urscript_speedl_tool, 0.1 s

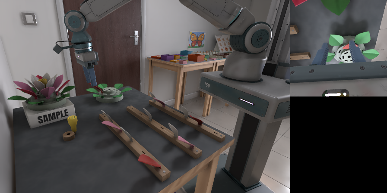R -216 197 652, 11 99 8, -58 0 81, 47. Base. Camera 1080, 1 37 93, 100 -2 0

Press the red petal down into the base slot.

speedl(in_tool([-0.049, -0.048, -0.036, 0.00, 0.00, 0.00]), a=5)
rq_move(146)
set_base([0.000, 0.000, 0.00])
